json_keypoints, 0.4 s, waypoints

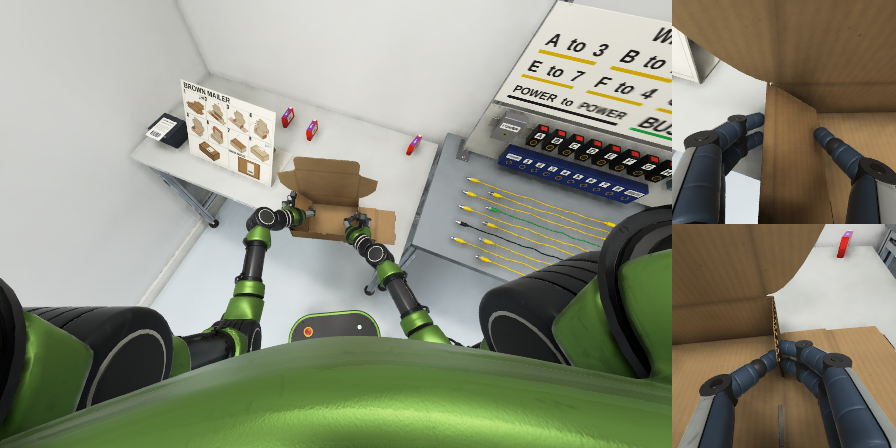R 512 -128 819, 84 -17 -52, -20 -98 0, 0, tips 0 -12 143, 12 2 144, -12 2 147. L 576 94 824, 69 -14 -71, -26 -96 -7, 53, tips 0 42 145, 12 -29 147, -12 -28 147. Base. Camera 90 -6 1678, 42 -4 -91, -8 -100 0
{"right": {"points": [412.0, -107.9, 881.7, 514.3, -118.6, 819.1, 510.3, -138.2, 819.1], "thumb": [0.0, -11.9, 142.7], "index": [11.5, 1.9, 143.9], "middle": [-11.5, 2.0, 146.9]}, "left": {"points": [492.5, 109.9, 909.0, 566.2, 58.5, 821.5, 585.3, 128.8, 826.8], "thumb": [0.0, 41.6, 145.0], "index": [11.5, -28.7, 146.5], "middle": [-11.5, -28.4, 146.7]}, "base": [0.0, 0.0, 0.000]}

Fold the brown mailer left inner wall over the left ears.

{"right": {"points": [410.0, -104.4, 875.3, 514.0, -115.9, 815.7, 509.9, -135.6, 815.7], "thumb": [0.0, 8.9, 131.4], "index": [11.5, -12.0, 136.4], "middle": [-11.5, -20.4, 134.3]}, "left": {"points": [500.3, 82.2, 896.5, 577.9, 61.0, 801.8, 590.3, 122.0, 820.6], "thumb": [0.0, 40.8, 145.1], "index": [11.5, -20.8, 146.5], "middle": [-11.5, -20.5, 146.7]}, "base": [0.1, 0.1, 0.000]}
